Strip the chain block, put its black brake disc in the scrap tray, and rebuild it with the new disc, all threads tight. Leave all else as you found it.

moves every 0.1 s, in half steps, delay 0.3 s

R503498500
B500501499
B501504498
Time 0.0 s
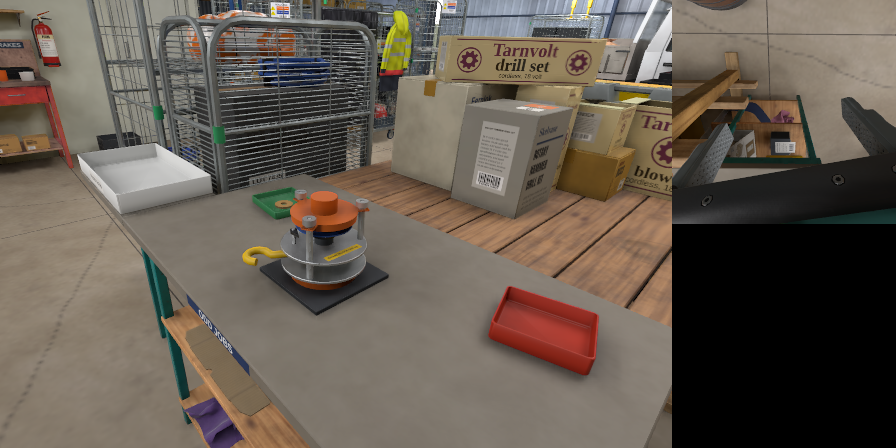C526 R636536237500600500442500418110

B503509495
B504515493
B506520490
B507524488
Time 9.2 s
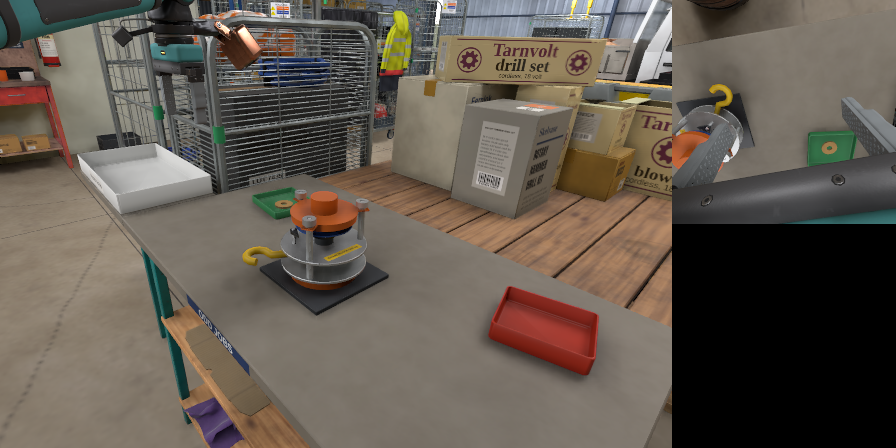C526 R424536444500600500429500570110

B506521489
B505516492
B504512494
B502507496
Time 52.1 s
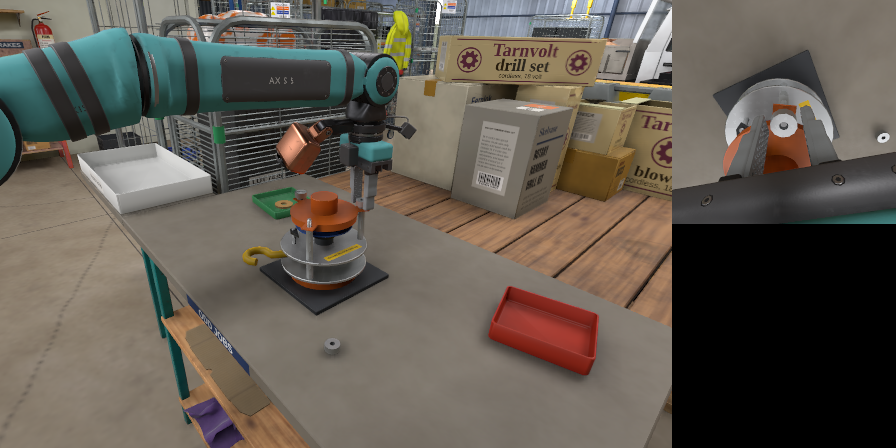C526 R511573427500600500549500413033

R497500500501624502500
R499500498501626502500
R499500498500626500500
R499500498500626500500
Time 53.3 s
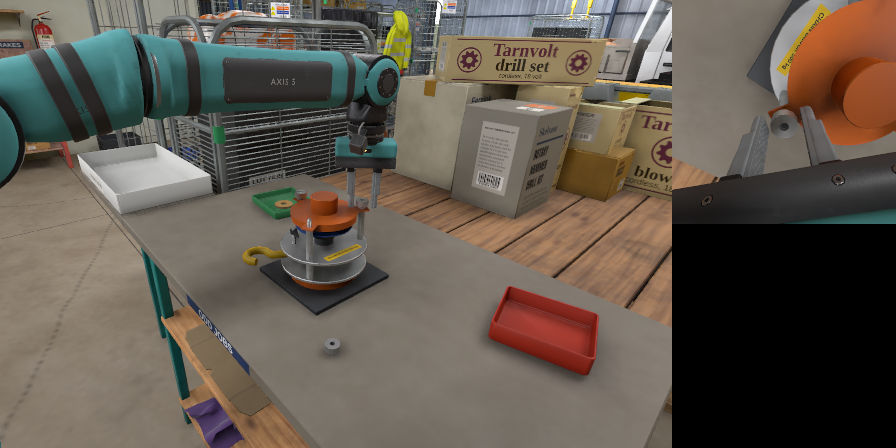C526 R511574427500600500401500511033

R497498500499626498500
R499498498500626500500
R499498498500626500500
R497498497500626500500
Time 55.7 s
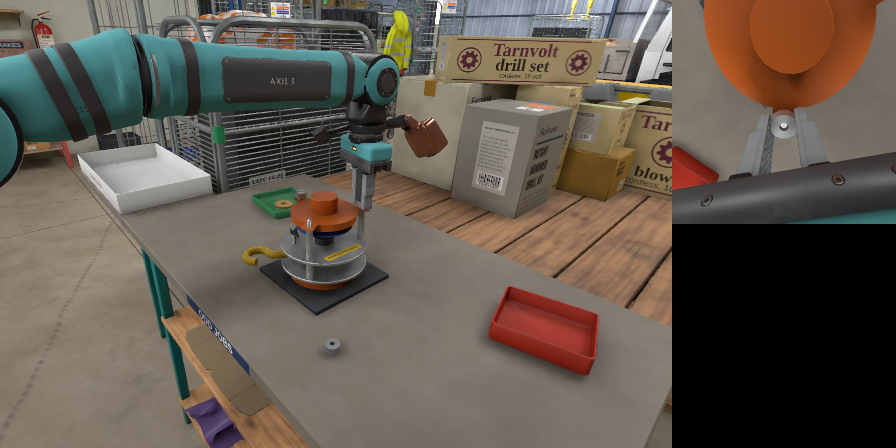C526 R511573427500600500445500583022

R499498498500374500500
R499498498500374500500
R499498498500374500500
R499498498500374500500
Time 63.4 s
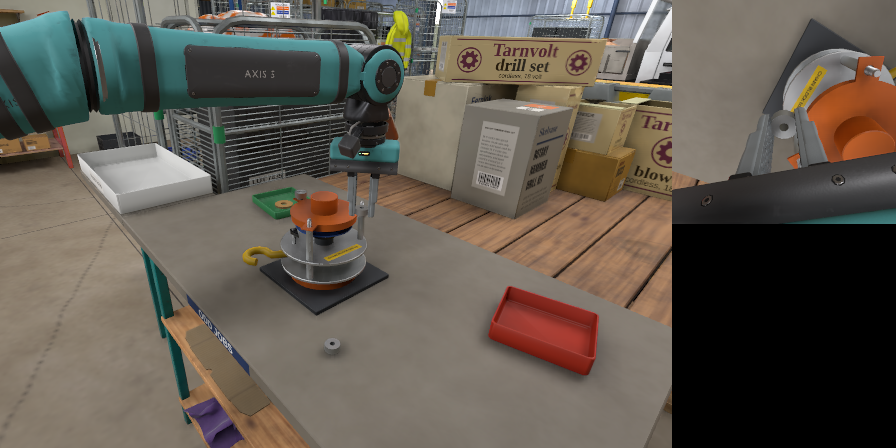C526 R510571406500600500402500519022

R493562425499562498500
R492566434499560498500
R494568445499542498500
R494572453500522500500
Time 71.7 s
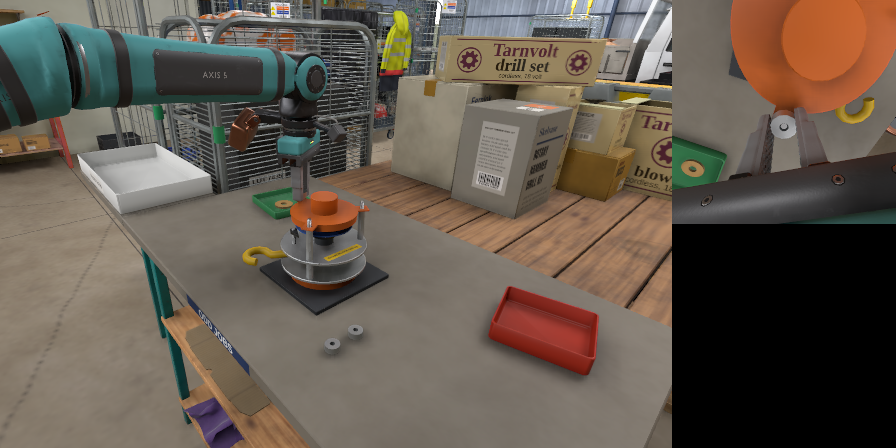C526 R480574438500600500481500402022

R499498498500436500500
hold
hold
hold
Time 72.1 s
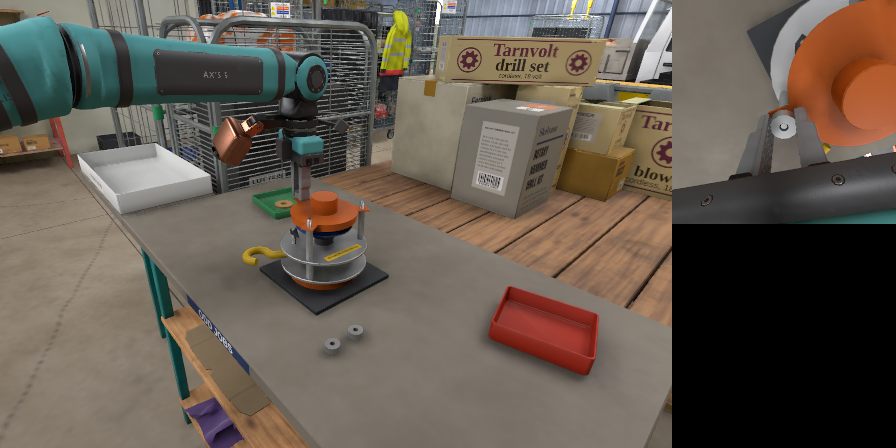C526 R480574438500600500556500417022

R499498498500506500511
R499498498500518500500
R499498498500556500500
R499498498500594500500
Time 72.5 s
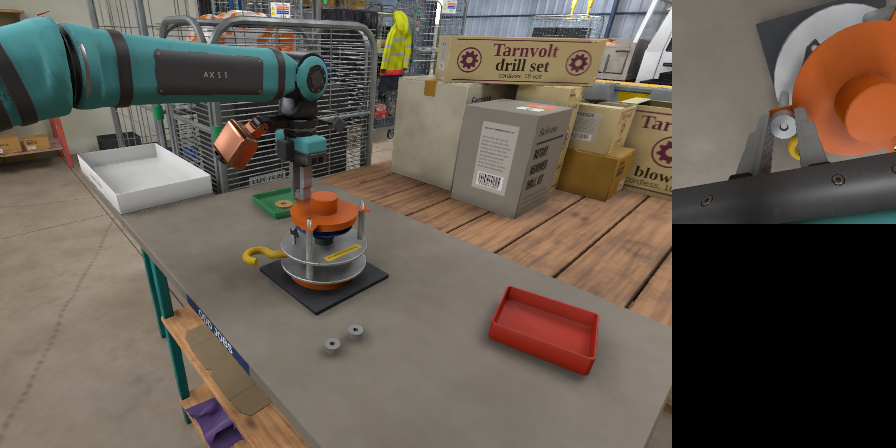C526 R480574438500600500564500424022

R499498498500620500500
R499498498500626500500
R499496498500628500500
R497496497500628500500
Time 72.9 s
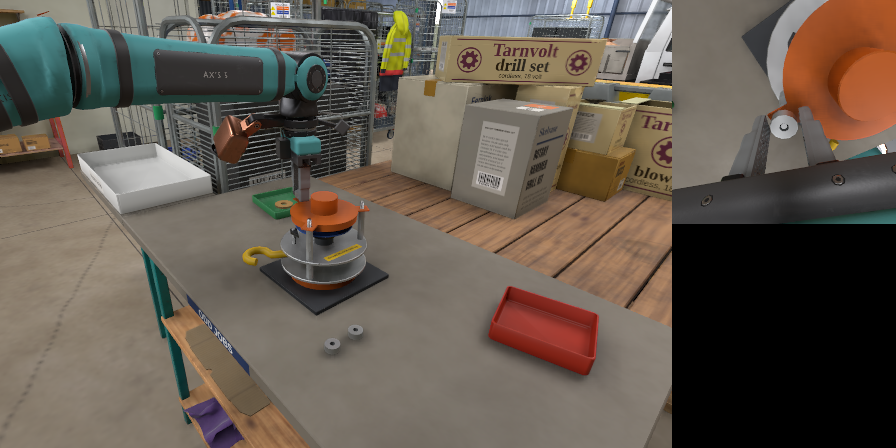C526 R480574438500600500530500404033

R497496497500628500500
R499498498502628499500
R499498498502628499500
R499498498502628499500
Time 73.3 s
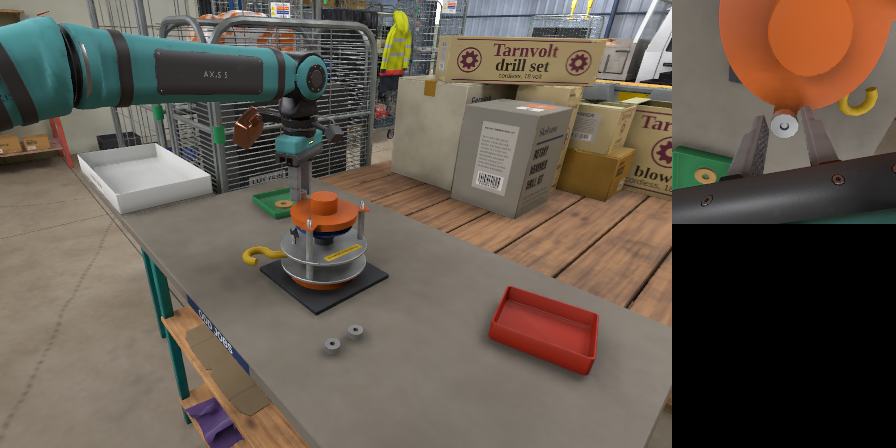C526 R480574438500600500451500413033

R499498498500628500500
R500498497500626500500
R500498497500626500500
R499496498502628499500
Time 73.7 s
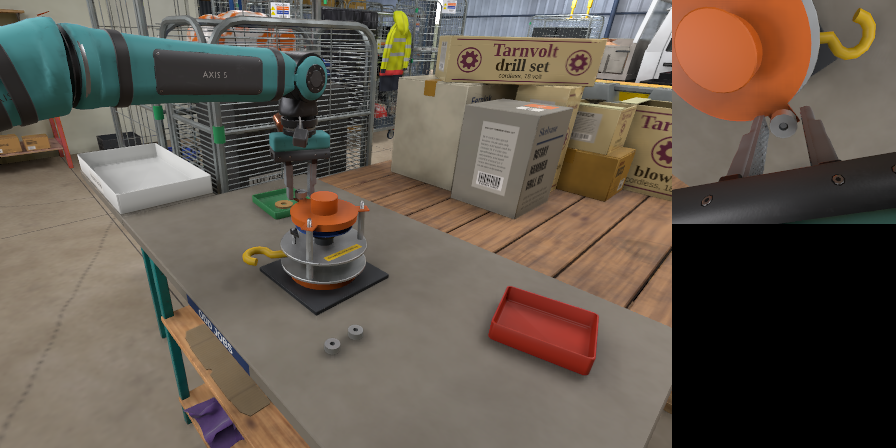C526 R480574438500600500403500477033

R499496498500628497500
R499498498499628498500
R499498498500628500500
R499498498500628500500
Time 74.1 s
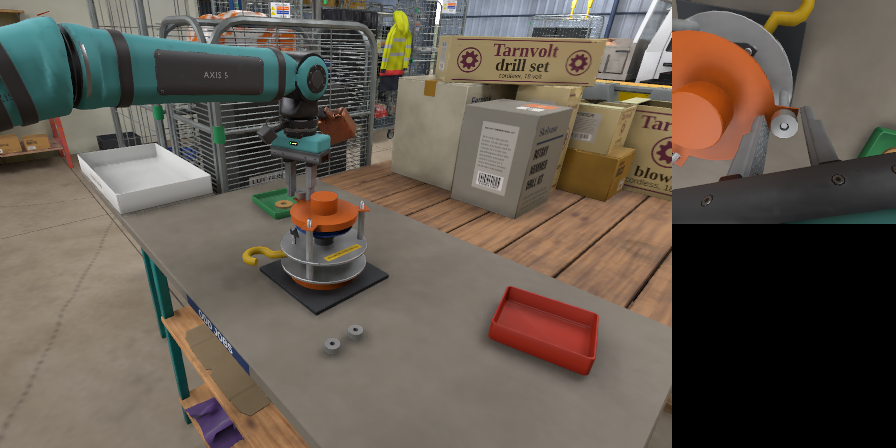C526 R480574438500600500416500555033

R499496498500618500500
R499498498499580498500
R499498498500538500480
R499498498500504500500
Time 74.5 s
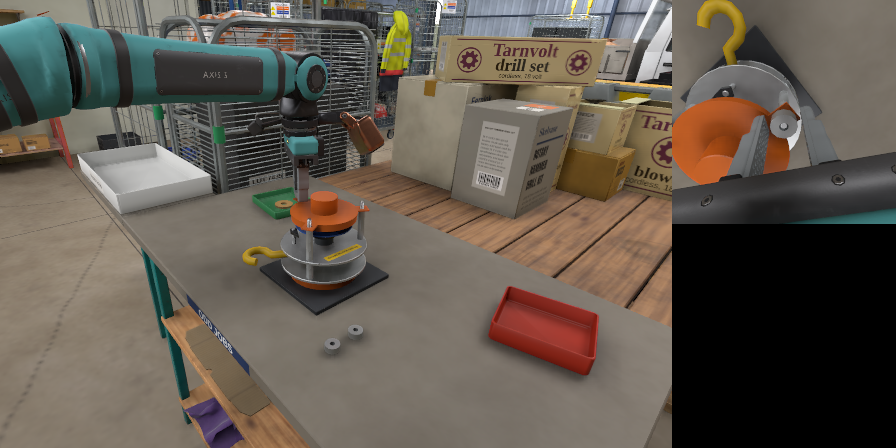C526 R480574438500600500483500598033

R499496498500480500500
R499496498500440500500
R499496498500402500500
R499496498500378500500
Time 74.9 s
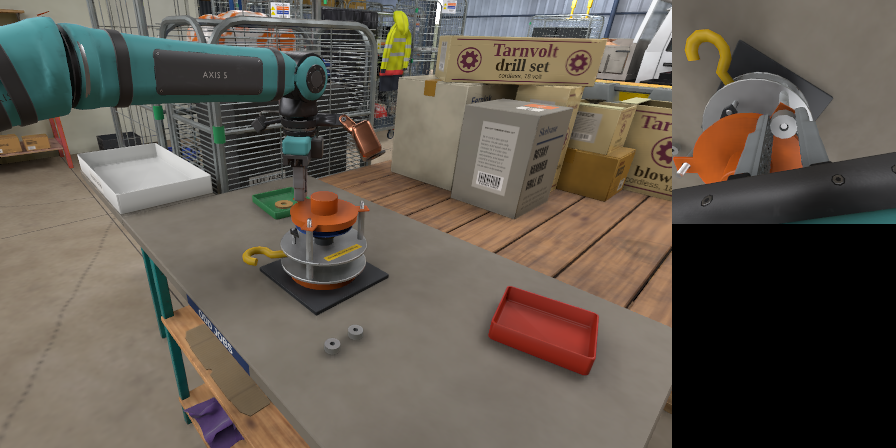C526 R480574438500600500507500600024

R499496498500372500500
R499496498500372500500
R499496498500372500500
R499496498500372500500
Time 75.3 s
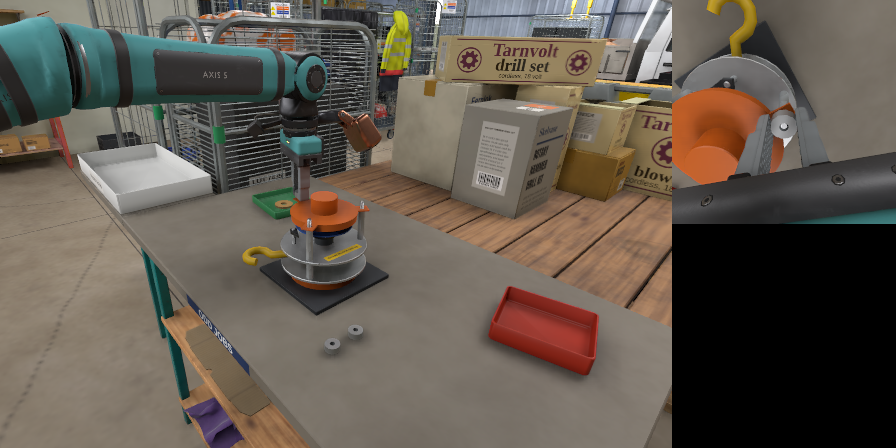C526 R480574438500600500449500586024

R499496498500370500500
R499496498500370500500
R499496498500372500500
R499496498500372500500
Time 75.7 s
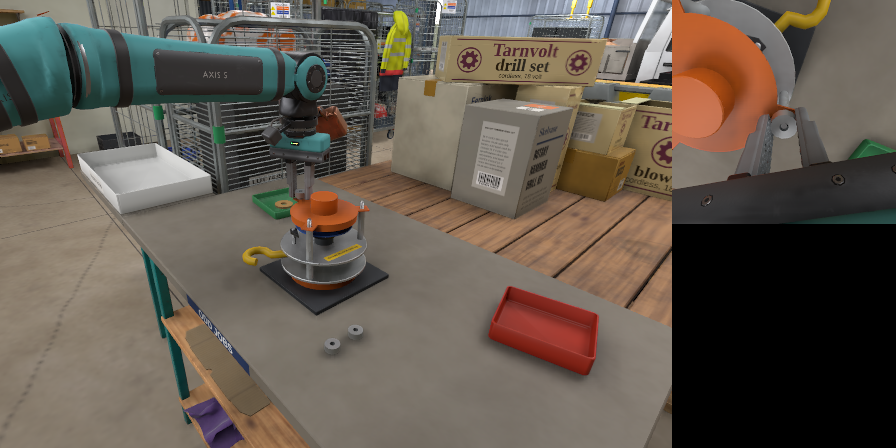C526 R480574438500600500402500521024

R499496498500372500500
R499496498500372500500
R499496498500372500500
R499496498500372500500
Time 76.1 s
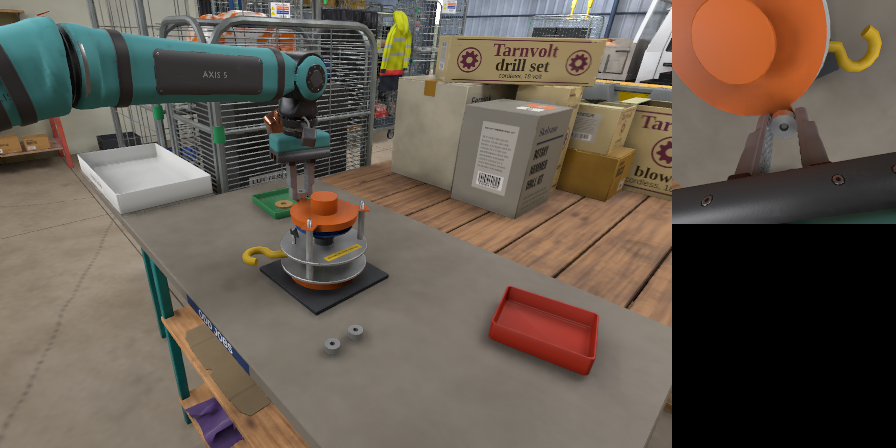C526 R480574438500600500418500442024

R499496498500372500500
R499494498500372500500
R499492498500372500500
R499490498500386500500
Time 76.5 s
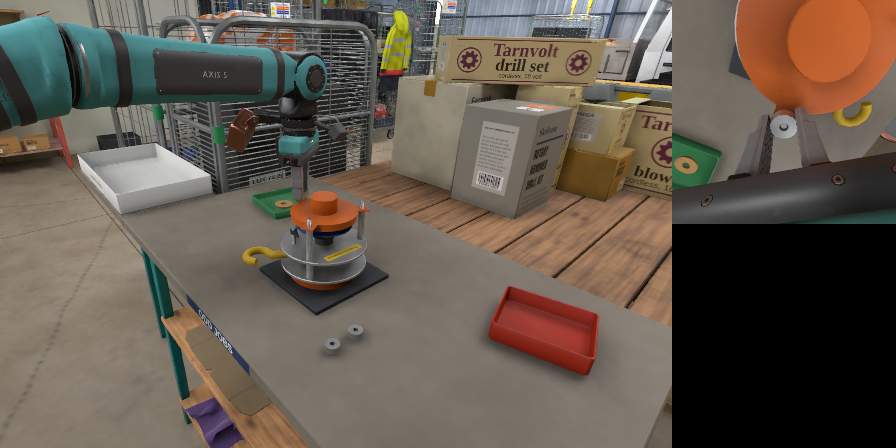C526 R480574438500600500486500401024

R499490498500426500500
hold
hold
hold
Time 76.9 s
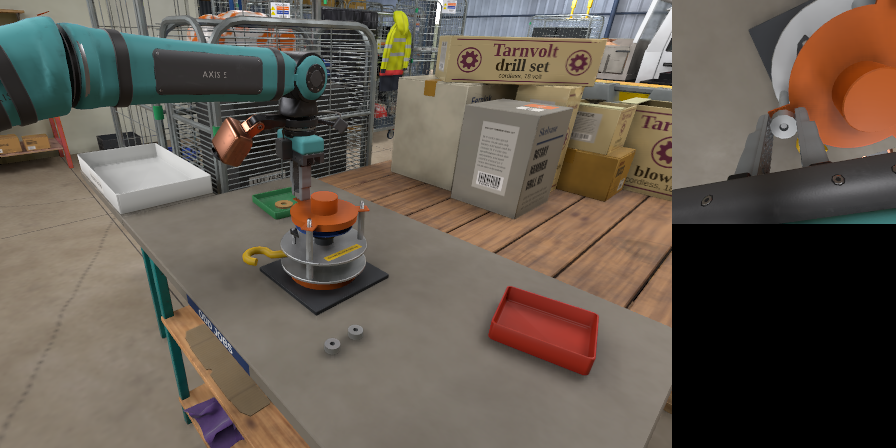C526 R480574438500600500559500419024

R499490498500506500510
R499492498500518500500
R499492498500554500500
R499500498500592500500
R499502498500618500500
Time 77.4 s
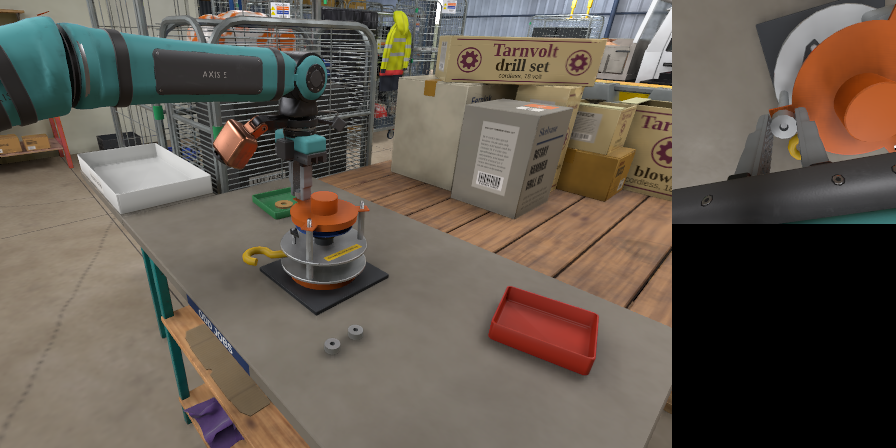C526 R480574438500600500564500423025

R499502498500626500500
R499502498501628502500
R500500497501628502500
R500500497502628499500
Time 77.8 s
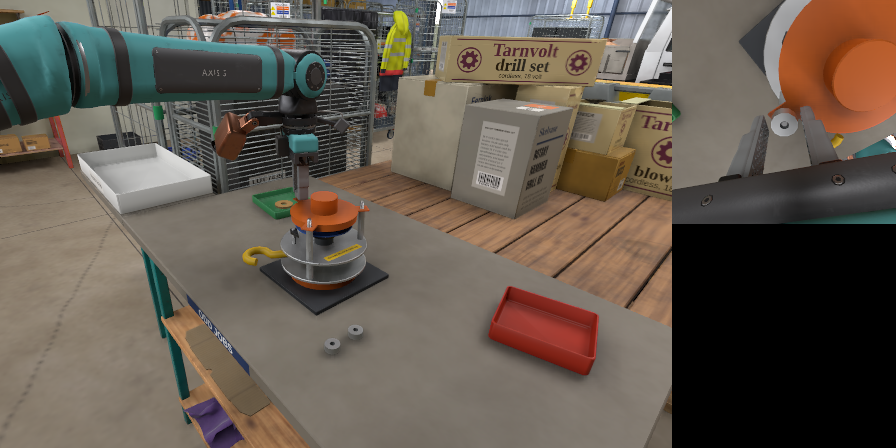C526 R480573438500600500520500402034

R499498498502626499500
R499498498502626499500
R499498498500626500500
R499498498500628500500
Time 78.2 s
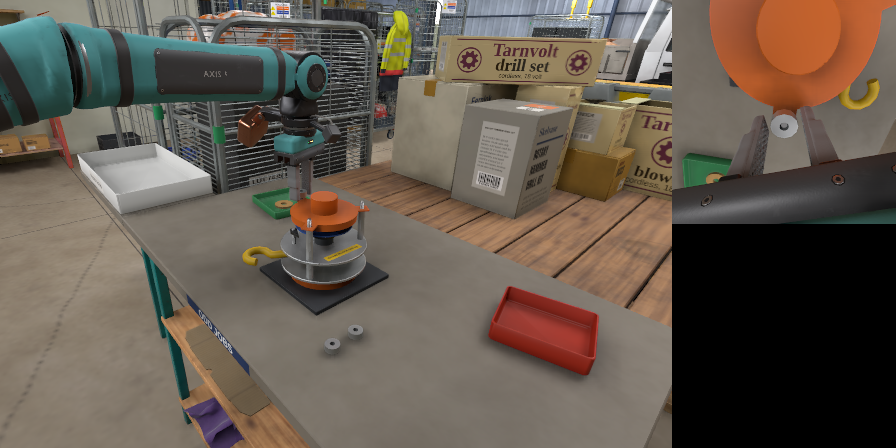C526 R480573438500600500443500418034

R499498498500626500500
R497498497502626499500
R497498497502626499500
R499498498502628499500
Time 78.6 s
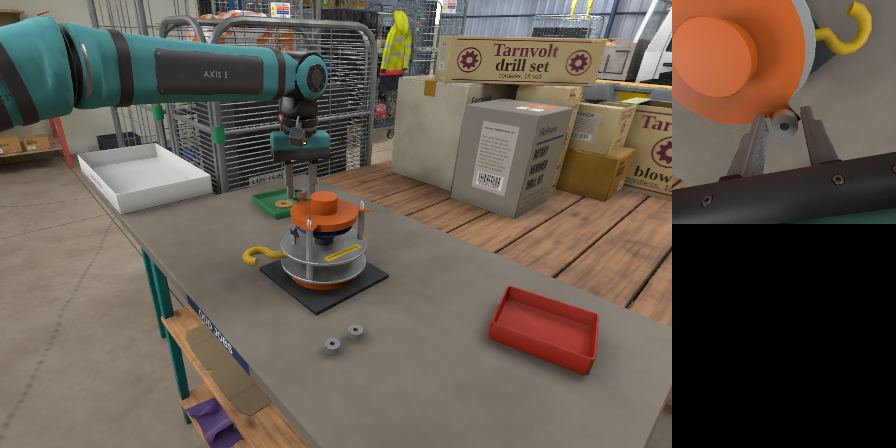C526 R480574438500600500401500485034

R499496498500628500500
R499496498499626498500
R499496498499626498500
R499498498499626498500
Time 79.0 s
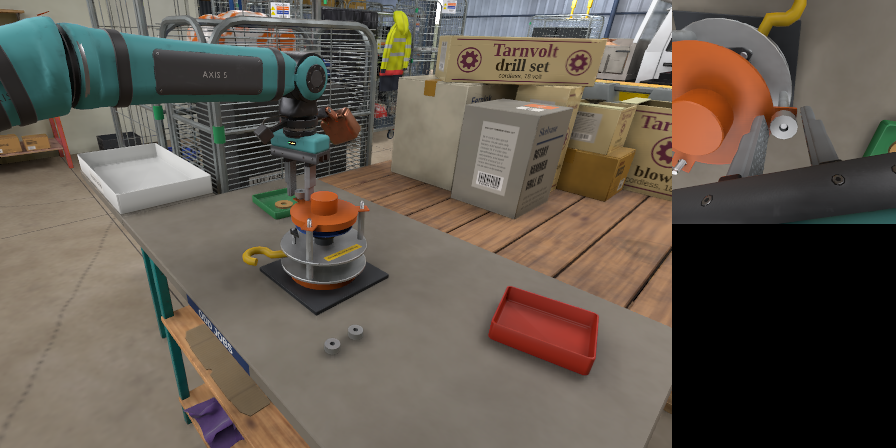C526 R480574438500600500421500561034

R499498498500614500500
R499498498500576500500
R499498498500534500479
R499498498500502500500
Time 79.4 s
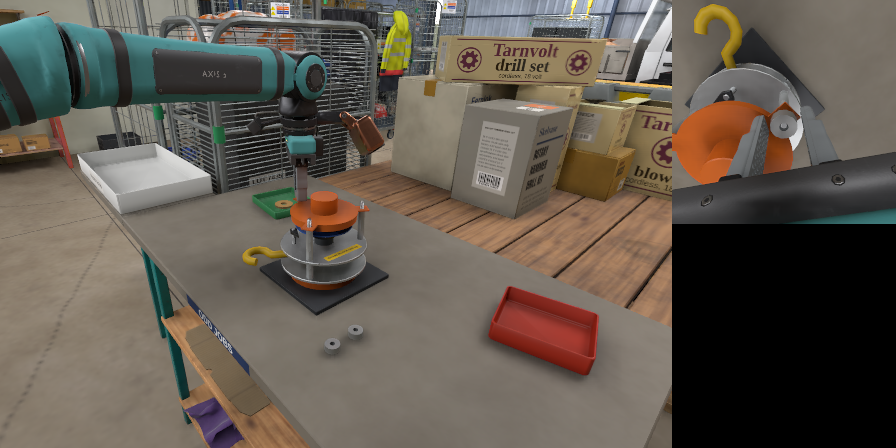C526 R480573438500600500490500600034

R499498498500476500500
R499498498500436500500
R499498498500398500500
R499498498500376500500
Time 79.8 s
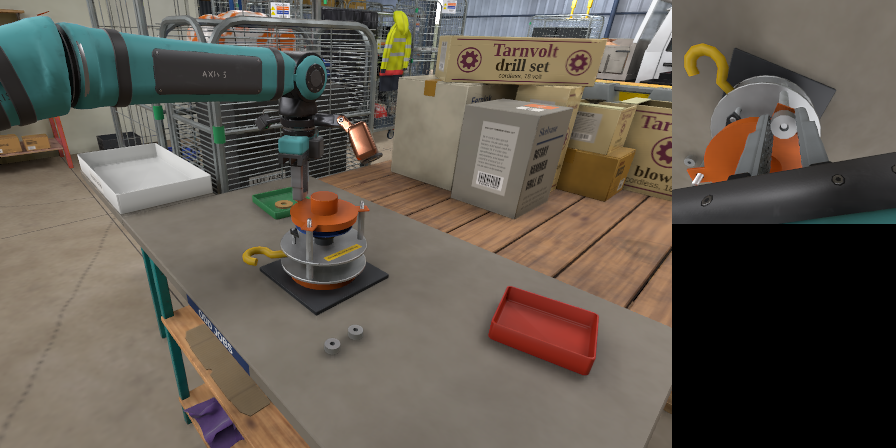C526 R480574438500600500523500597023

R499498498500372500500
R499498498500372500500
R499498498500372500500
R499498498500372500500
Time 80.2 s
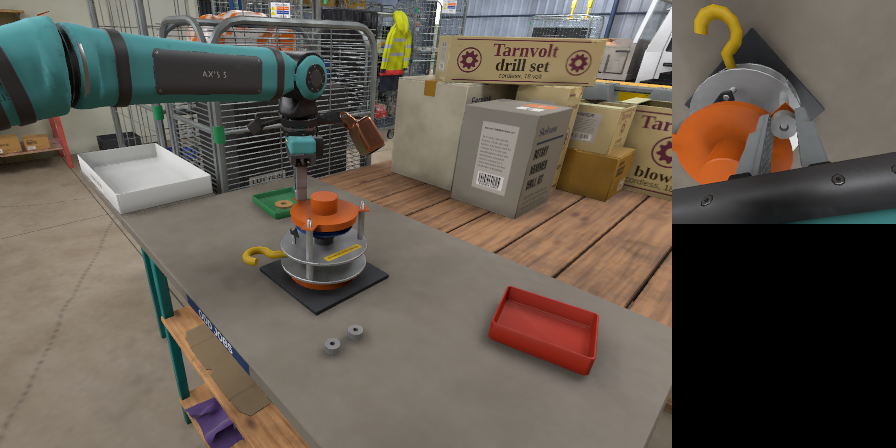C526 R480573438500600500470500595023

R499498498500372500500
R499498498500372500500
R499498498500372500500
R499498498500372500500
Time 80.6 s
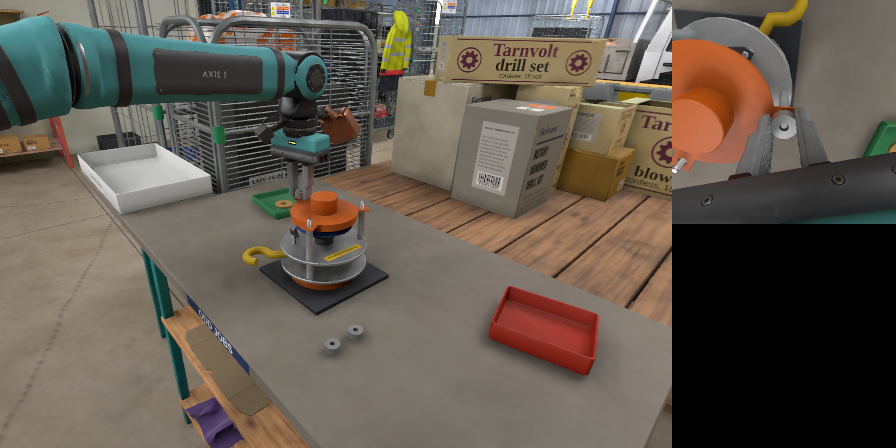C526 R480573438500600500410500543023

R499498498500372500500
R499498498500372500500
R497498500500372500500
R497496500500372500500
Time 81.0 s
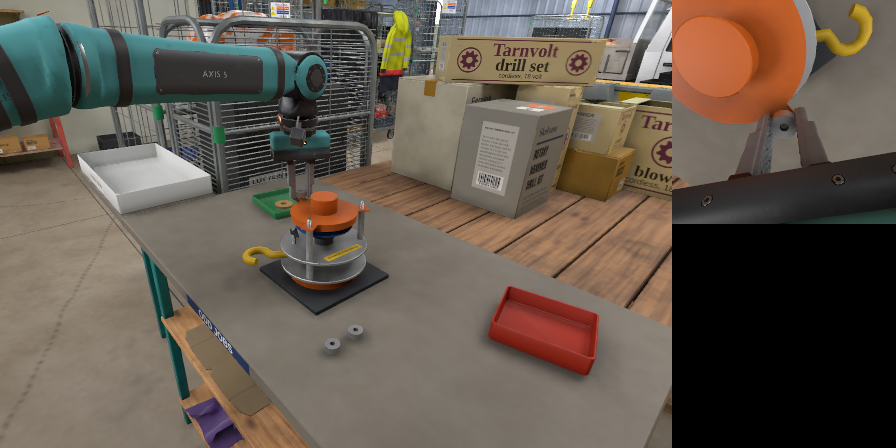C526 R480573438500600500407500464023

R497496500500372500500
R499494498500372500500
R499492498500372500500
R499492498500388500500
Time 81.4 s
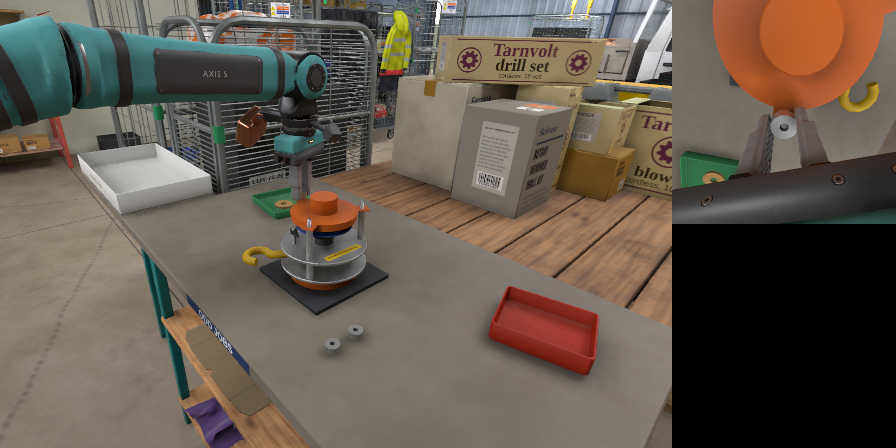C526 R480573438500600500463500407023

R499492498500430500500
hold
hold
hold
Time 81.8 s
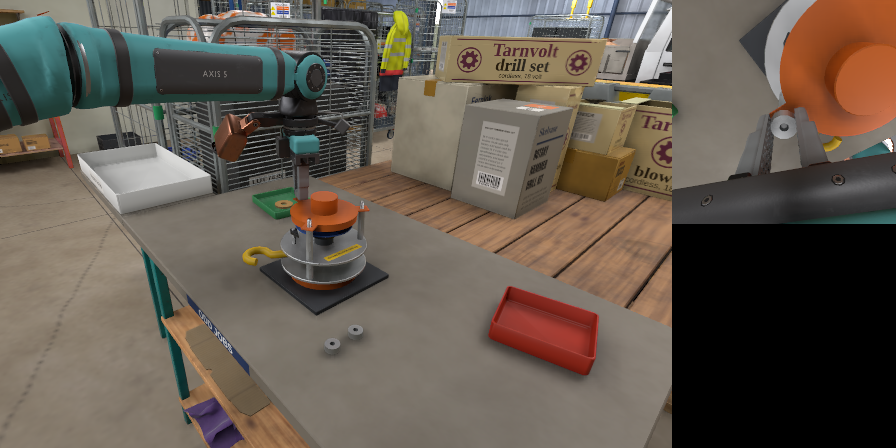C526 R480573438500600500541500409023

R497492497501482502500
R497492497501468502500
R497492497500470500500
hold
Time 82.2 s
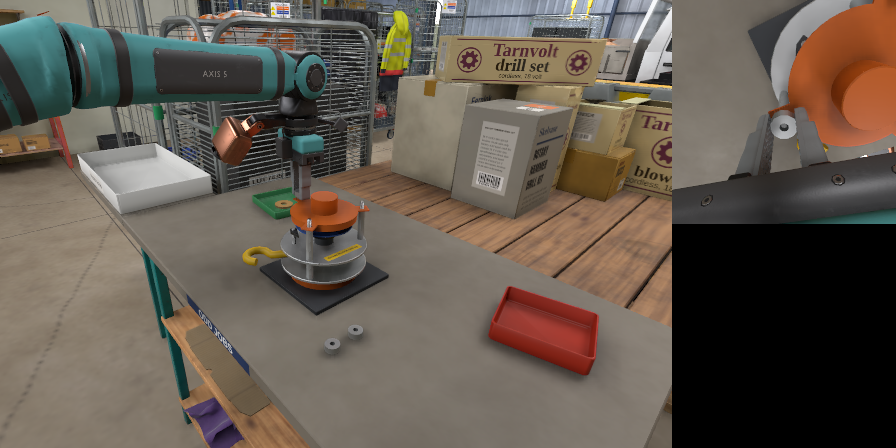C526 R480573438500600500552500415023

hold
hold
R497492497500506500510
R497492497500518500500
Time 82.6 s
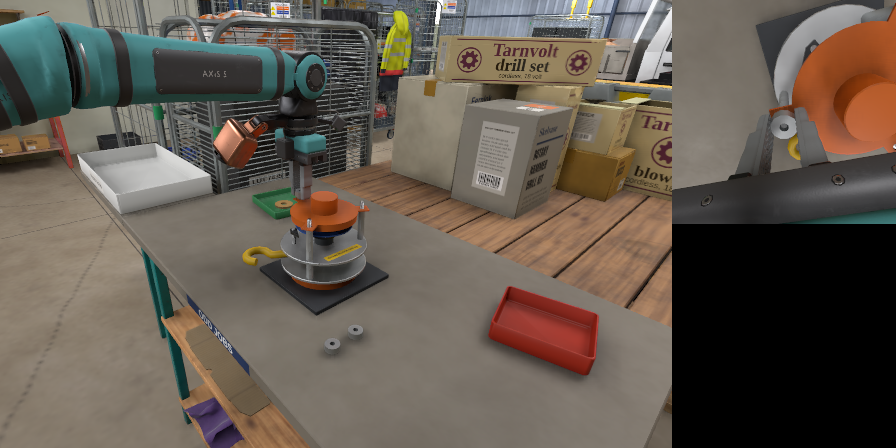C526 R480573438500600500565500424023

R497492497501556502500
R500500500501594502500
R500502500500620500500
R499502498500626500500
R499500498500628500500
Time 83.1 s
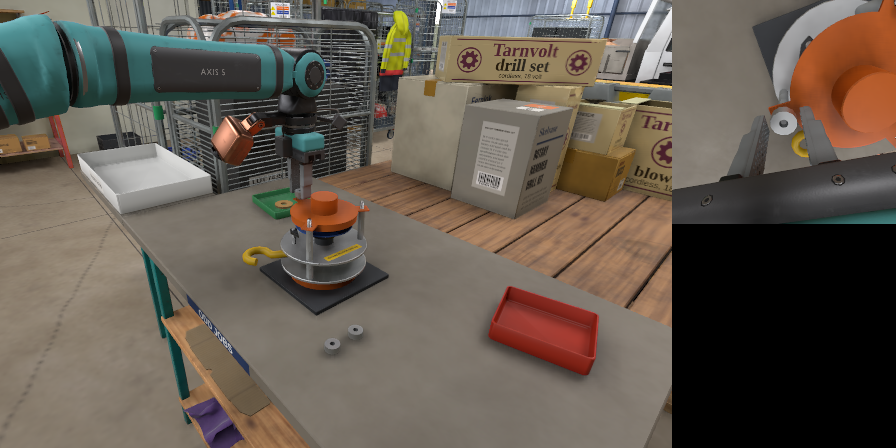C526 R480572438500600500554500416033

R500500497501628502500
R499500498500628500500
R499500498502628499500
R499498498502628499500
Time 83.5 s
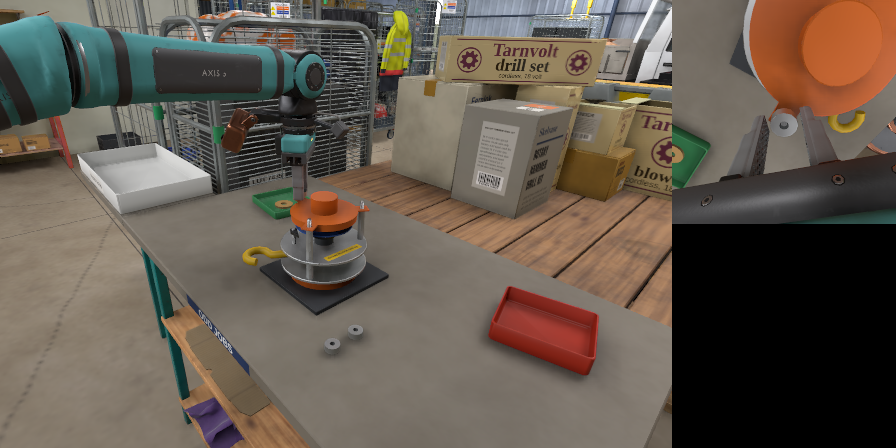C526 R480573438500600500479500402033

R499498498502628499500
R499496498500628500500
R499498498500626500500
R499498498502626499500
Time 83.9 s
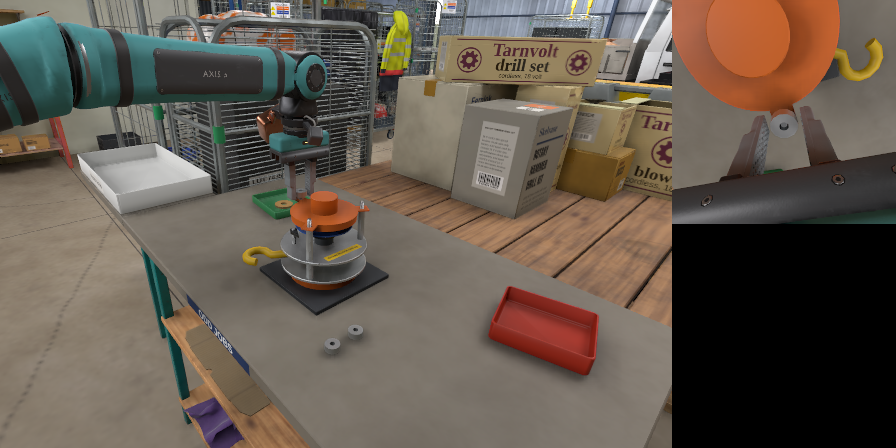C526 R480573438500600500414500448033

R499498496502628499500
R497496497502628499500
R499496498500628500500
R499498498499628498500
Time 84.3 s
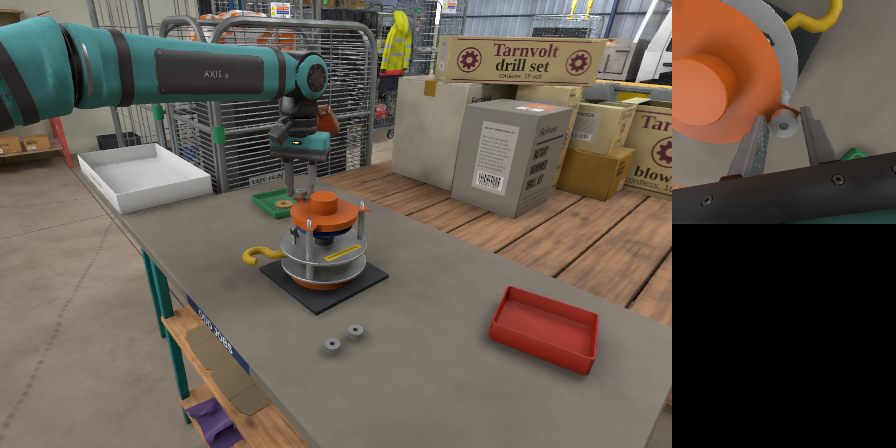C526 R480573438500600500404500527033

R499498498499628498500
R499498498500626500500
R499496498500626500500
R499498498500628500500
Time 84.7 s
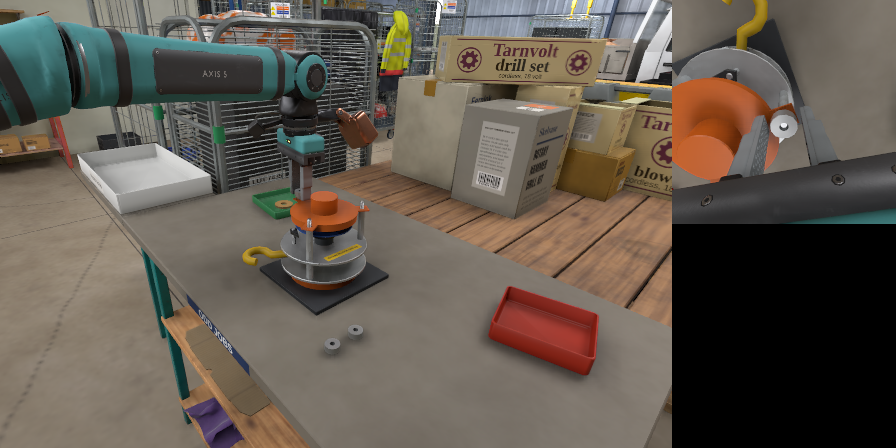C526 R480573438500600500454500589033

R499498498500628500500
R499498498500622500500
R499498498498588501500
R499498498498546501480
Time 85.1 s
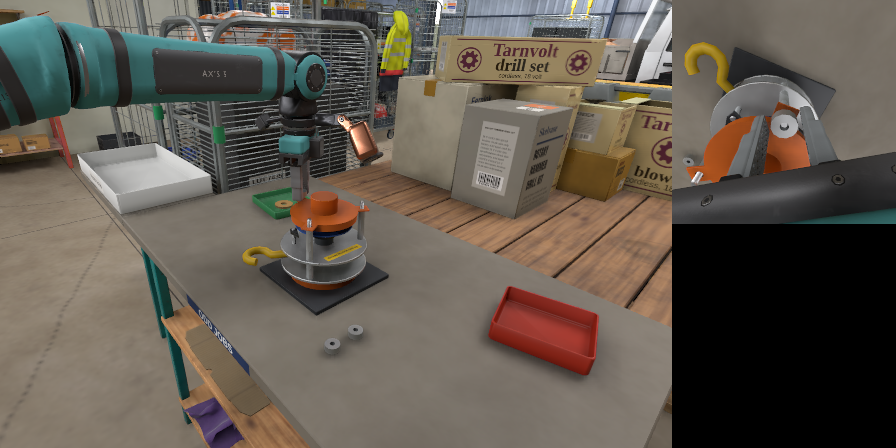C526 R480573438500600500533500595033

R499498498500510500500
R499498498500486500500
R499496498500448500500
R499496498500406500500
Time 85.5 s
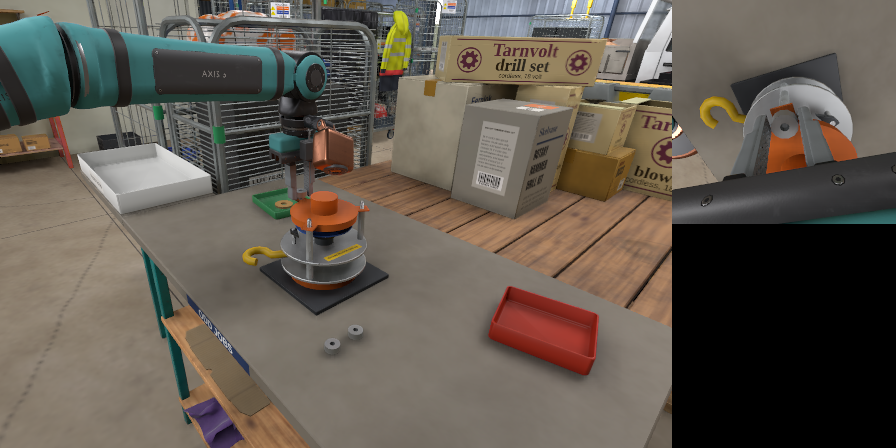C526 R480573438500600500580500560023

R499496498500378500500
R500496497500370500500
R499496498500370500500
R499496498500370500500
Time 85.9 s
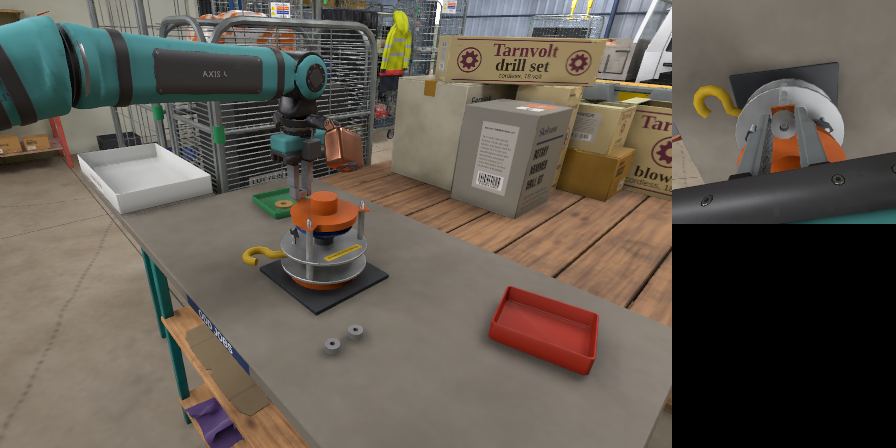C526 R480573438500600500561500579023

R499496498500368500500
R499496498500368500500
R499496498500368500500
R499496498500370500500
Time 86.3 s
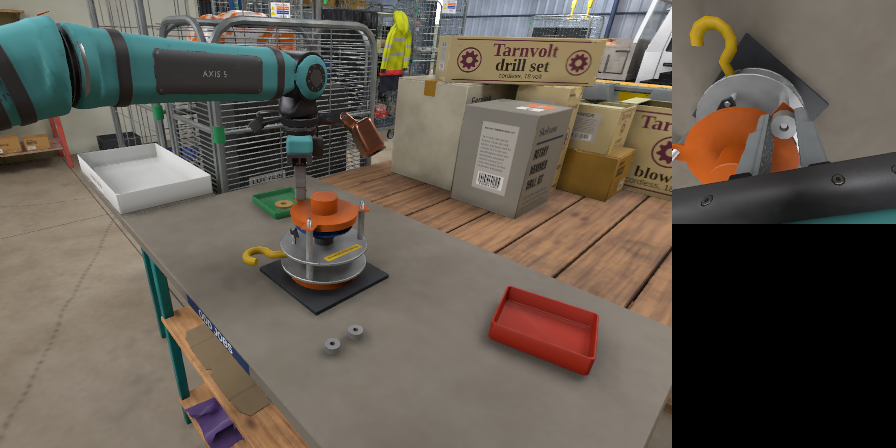C526 R480573438500600500482500598023

R499496498500370500500
R499496498500370500500
R499496498500368500500
R499496498500368500500
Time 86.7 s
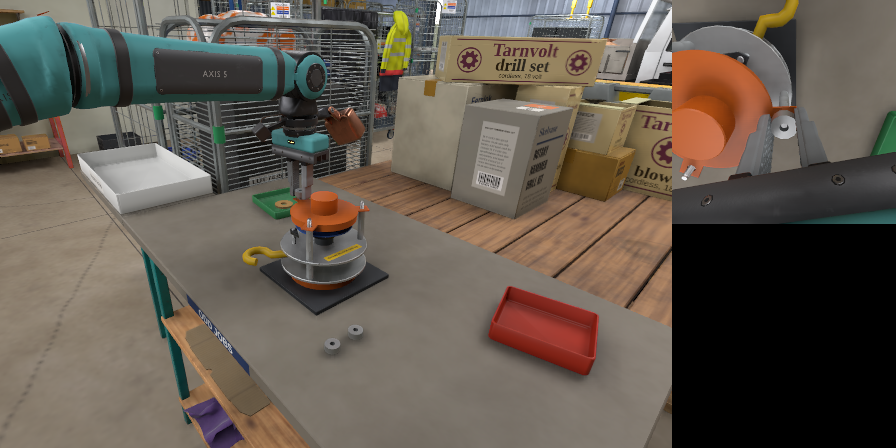C526 R480573438500600500415500552023

R499494498500368500500
R499492498500370500500
R497492500500380500500
R497490500500420500500
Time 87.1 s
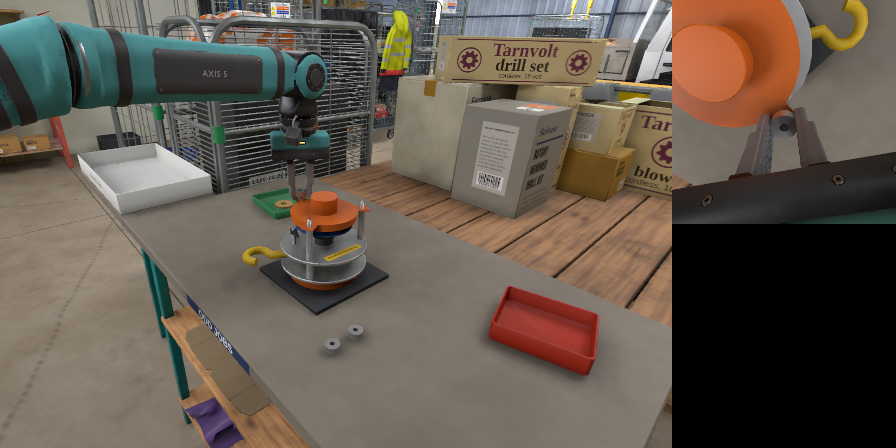C526 R480573438500600500404500472023

hold
hold
hold
R499492498501494502500
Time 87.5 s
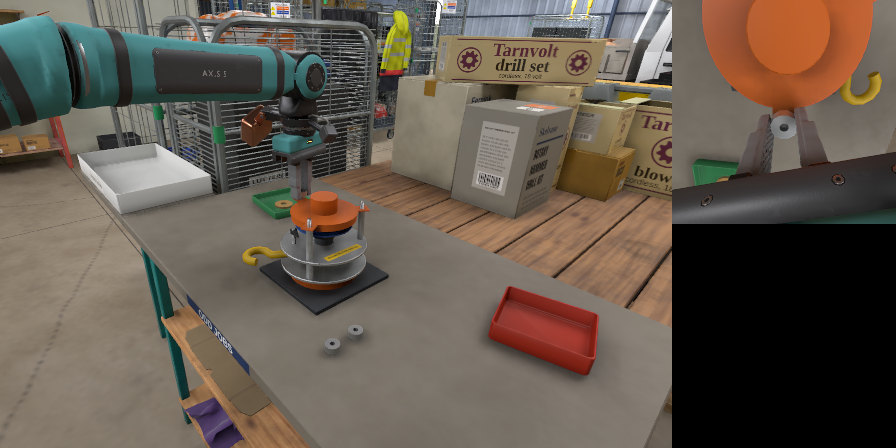C526 R480573438500600500448500414023

R499490498501458502500
R499490498500418500500
R497490500500390500500
R497490500500388500500
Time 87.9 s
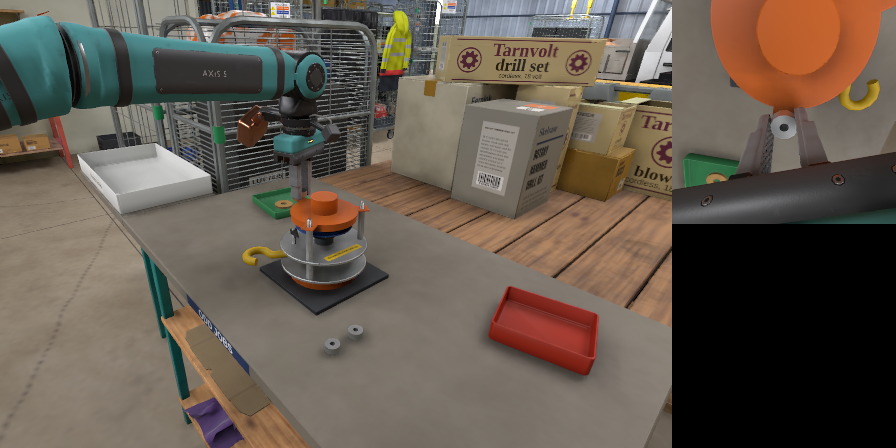C526 R480573438500600500452500412023

R497490500500422500500
hold
hold
R499500498
